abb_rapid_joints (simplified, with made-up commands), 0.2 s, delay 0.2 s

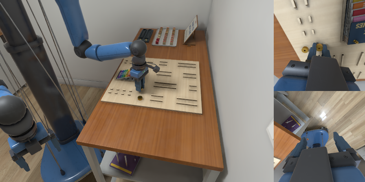R joints -7 9 105 0 -114 7, 474 -166 90, 0 0 -100, 0 -100 0, 94. L joints 25 -3 109 0 -106 170, 379 357 39, 0 0 -100, -27 96 0, 23. Torso joints 730. Base. Camera 940 -117 626, -60 48 -64, 66 75 -5
T_ROB_R: MoveAbsJ [-7.2,8.7,104.8,0.0,-113.5,7.2], v10, fine, tool0;
T_ROB_R: g_MoveTo 94.0;
T_ROB_L: MoveAbsJ [25.3,-3.4,109.5,0.0,-106.1,170.4], v10, fine, tool0;
T_ROB_L: g_MoveTo 22.6;
Set_torso [729.9];
Set_base [0.0,0.0,0.0];

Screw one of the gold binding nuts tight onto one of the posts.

T_ROB_L: MoveAbsJ [36.4,-3.7,117.2,0.0,-113.5,169.5], v300, fine, tool0;
T_ROB_L: g_MoveTo 19.1;
Set_base [-0.1,0.0,0.0];
